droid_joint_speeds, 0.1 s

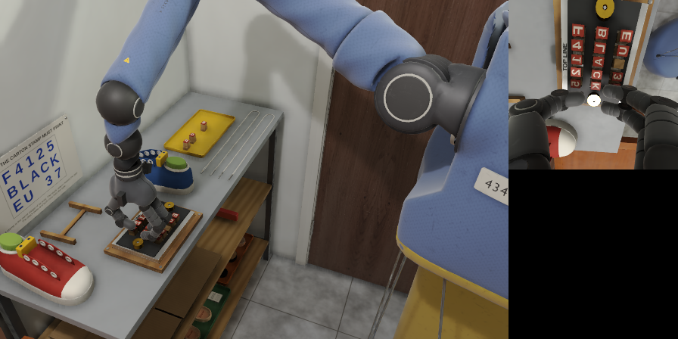R joints 14 114 -45 120 -54 6 2, 394 -722 884, 0 0 -100, -30 95 0, 26, tips 0 -25 158, 15 24 160, -15 24 160. Torso joints 686. Base. Camera 856 -39 1670, -64 -47 -60, -61 80 2

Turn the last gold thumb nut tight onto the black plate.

[-0.03, -0.08, 0.12, -0.03, -0.10, -0.02, 0.03, 0.83, 0.000, 0.000, 0.000, 0.000, 0.000, 0.000, 0.000, 0.000, 0.000, 0.000, 0.000, 0.000, 0.00]
